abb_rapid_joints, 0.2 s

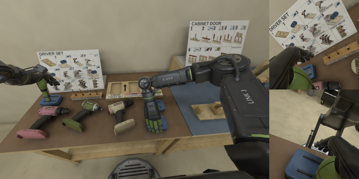R joints 99 25 -119 99 -52 91 74, 325 -155 57, -6 -29 -95, -99 10 3, 96, tips 15 -12 123, 21 106 124, 4 106 125, -13 107 122, -28 104 102. L joints 114 80 -103 115 -108 72 -133, 464 379 198, -1 0 -100, -99 -16 1, 96, tips 15 12 123, 21 -106 124, 4 -106 125, -13 -107 122, -28 -104 102. Torso joints 369. Base. Camera 103 -6 540, 70 -7 -71, -9 -100 0
T_ROB_R: MoveAbsJ [99.2,25.0,-119.2,98.7,-51.8,90.5,74.1], vmax, fine, tool0;
T_ROB_R: g_MoveTo 96.0;
T_ROB_R: Set_thumb [15.0,-12.1,123.1];
T_ROB_R: Set_index [21.1,105.7,124.2];
T_ROB_R: Set_middle [4.0,106.3,125.3];
T_ROB_R: Set_ring [-12.5,106.7,121.6];
T_ROB_R: Set_little [-28.1,104.4,102.2];
T_ROB_L: MoveAbsJ [114.2,79.8,-103.4,115.3,-108.2,71.8,-132.8], vmax, fine, tool0;
T_ROB_L: g_MoveTo 96.0;
T_ROB_L: Set_thumb [15.1,12.0,123.1];
T_ROB_L: Set_index [21.1,-105.7,124.2];
T_ROB_L: Set_middle [4.0,-106.2,125.3];
T_ROB_L: Set_ring [-12.5,-106.9,121.6];
T_ROB_L: Set_little [-28.1,-104.4,102.2];
Set_torso [369.0];
Set_base [0.0,0.0,0.0];

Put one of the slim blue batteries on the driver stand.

T_ROB_R: MoveAbsJ [98.4,24.9,-119.5,98.2,-52.5,90.1,73.7], vmax, fine, tool0;
T_ROB_R: Set_thumb [15.0,-7.1,124.0];
T_ROB_R: Set_index [21.1,100.7,125.2];
T_ROB_R: Set_middle [4.0,101.3,125.3];
T_ROB_R: Set_ring [-12.5,101.7,121.6];
T_ROB_R: Set_little [-28.1,101.4,104.2];
T_ROB_L: Set_thumb [15.0,11.9,123.1];
T_ROB_L: Set_index [21.1,-105.6,124.2];
T_ROB_L: Set_ring [-12.6,-106.9,121.5];
Set_base [-0.1,0.1,0.0];
